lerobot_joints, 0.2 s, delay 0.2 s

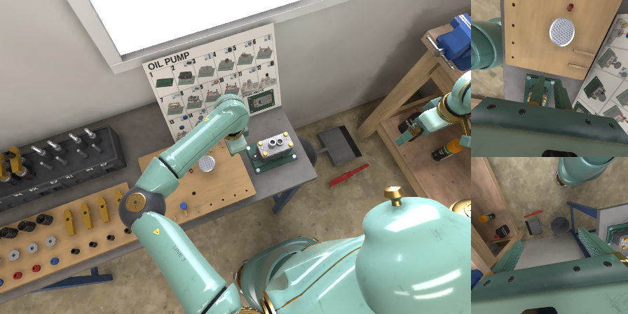R joints 59 93 -39 135 141 -120 84, 310 -381 236, 0 0 -100, 0 100 0, 110. L joints 94 25 -91 91 120 -105 9, 504 95 144, 0 -1 -100, 100 -2 0, 20. Torso joints 326. Base. Camera 189 211 953, 33 -13 -94, -38 -93 0
{"right_j1.pos": 58.8, "right_j2.pos": 93.2, "right_j3.pos": -39.2, "right_j4.pos": 134.6, "right_j5.pos": 141.0, "right_j6.pos": -120.0, "right_j7.pos": 83.8, "right_grip.pos": 100, "left_j1.pos": 94.0, "left_j2.pos": 25.2, "left_j3.pos": -91.3, "left_j4.pos": 91.3, "left_j5.pos": 120.1, "left_j6.pos": -105.3, "left_j7.pos": 8.6, "left_grip.pos": 18, "t1.pos": 326.2, "forward.pos": 0.0, "left.pos": 0.0, "turn_left.pos": 0.0}

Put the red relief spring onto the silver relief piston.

{"right_j1.pos": 58.8, "right_j2.pos": 93.1, "right_j3.pos": -39.1, "right_j4.pos": 134.6, "right_j5.pos": 141.1, "right_j6.pos": -120.2, "right_j7.pos": 84.0, "right_grip.pos": 100, "left_j1.pos": 89.0, "left_j2.pos": 37.9, "left_j3.pos": -89.5, "left_j4.pos": 92.7, "left_j5.pos": 115.6, "left_j6.pos": -103.4, "left_j7.pos": -3.4, "left_grip.pos": 18, "t1.pos": 326.2, "forward.pos": 0.1, "left.pos": 0.1, "turn_left.pos": 0.0}
